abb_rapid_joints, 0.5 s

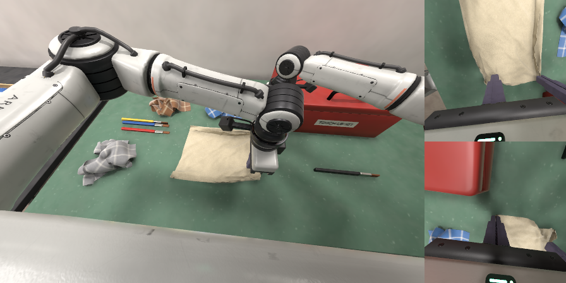R joints 85 29 -90 82 87 -84 -37, 526 -138 825, 0 5 -100, -100 1 0, 2. L joints 92 -1 -97 99 83 -82 10, 364 -91 851, 14 -4 -99, 99 -1 14, 0. Torso joints 307. Base. Head 6 54. Camera 142 7 1266, 58 6 -81, 10 -99 0
T_ROB_R: MoveAbsJ [84.5,29.4,-90.4,81.9,87.3,-84.0,-37.1], vmax, fine, tool0;
T_ROB_R: g_MoveTo 2.1;
T_ROB_L: MoveAbsJ [92.3,-1.0,-96.6,99.0,83.0,-82.5,10.2], vmax, fine, tool0;
T_ROB_L: g_MoveTo 0.0;
Set_torso [307.4];
Set_base [0.0,0.0,0.0];
Set_head [5.8,54.4];

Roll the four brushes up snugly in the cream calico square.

T_ROB_R: MoveAbsJ [84.4,29.4,-90.5,81.8,87.2,-83.8,-37.1], vmax, fine, tool0;
T_ROB_R: g_MoveTo 0.0;
T_ROB_L: MoveAbsJ [89.8,-4.7,-99.0,96.8,80.4,-80.6,11.8], vmax, fine, tool0;
Set_torso [308.8];
Set_base [0.0,-0.1,0.0];
